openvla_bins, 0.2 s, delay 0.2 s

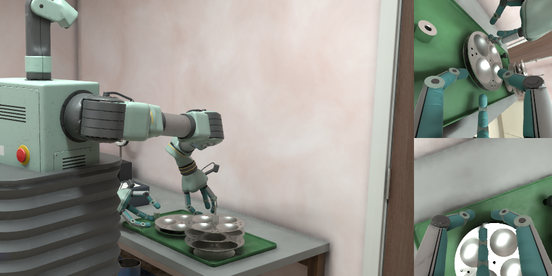R -2 243 1900, 37 88 29, -12 36 -93, 36, tips 0 -26 146, 22 13 147, -23 13 147. L -185 259 1851, 89 45 0, 44 -88 -17, 61, tips 0 39 147, 33 -20 147, -33 -19 147. Base. Camera 594, 2 -99 -15

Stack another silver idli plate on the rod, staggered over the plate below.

128 130 129 128 128 128 65 128 128 128 128 128 128 128 128 128 137 128 128 128 128 128 109 128 128 128 128 128 128 128 128 128 128 128 128
